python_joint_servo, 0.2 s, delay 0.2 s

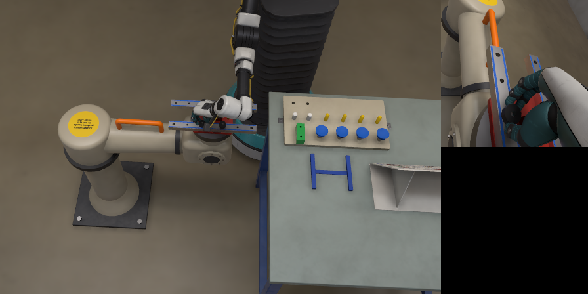R joints 44 13 42 -23 -106 120, 488 -451 908, 1 0 -100, -68 -73 0, 20, tips 10 30 124, 25 64 125, 7 66 125, -10 43 56, -22 42 51. Torso joints 441. Base. Camera 1456 -541 2524, -47 8 -88, 13 99 2
arm.servo_j([0.770, 0.221, 0.725, -0.395, -1.849, 2.100])
arm.gripper.move(0.020)
arm.move_thumb(0.010, 0.030, 0.124)
arm.move_index(0.025, 0.064, 0.125)
arm.move_middle(0.007, 0.066, 0.125)
arm.move_ring(-0.010, 0.043, 0.056)
arm.move_little(-0.022, 0.042, 0.051)
torso.move(0.441)
base.move(0.000, 0.000, 0.000)

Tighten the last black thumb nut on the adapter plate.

arm.servo_j([0.754, 0.220, 0.756, -0.403, -1.850, 2.063])
arm.gripper.move(0.027)
arm.move_thumb(0.010, 0.025, 0.124)
arm.move_index(0.025, 0.069, 0.125)
arm.move_middle(0.006, 0.070, 0.125)
arm.move_ring(-0.011, 0.042, 0.056)
